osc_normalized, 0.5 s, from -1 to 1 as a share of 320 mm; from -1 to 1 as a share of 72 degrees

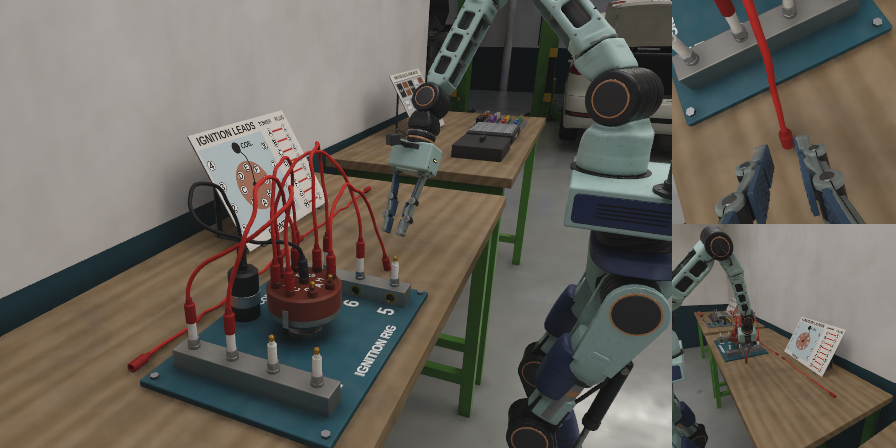R 429 167 918, 10 46 -88, 98 -20 0, 24. Base. Camera 98 1188 1328, 39 -85 -36, -91 -42 0

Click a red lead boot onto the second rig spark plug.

[0.000, 0.002, -0.075, 0.010, -0.004, 0.000, 0.66, 0.000, 0.000, 0.000]
